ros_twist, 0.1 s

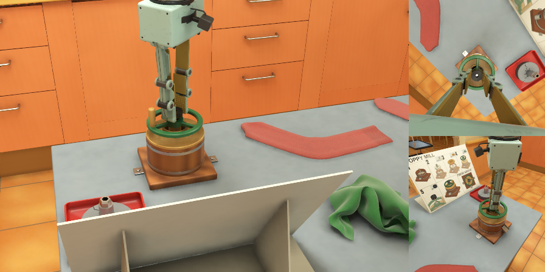R 851 419 161, 0 0 -100, -66 75 0, 34. Camera -110 643 706, 81 -25 -53, -29 -96 1

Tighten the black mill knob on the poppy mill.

twist: {linear: {x: 0.000, y: 0.000, z: 0.000}, angular: {x: 0.00, y: 0.00, z: 0.00}}
gripper: {position: 0.022}
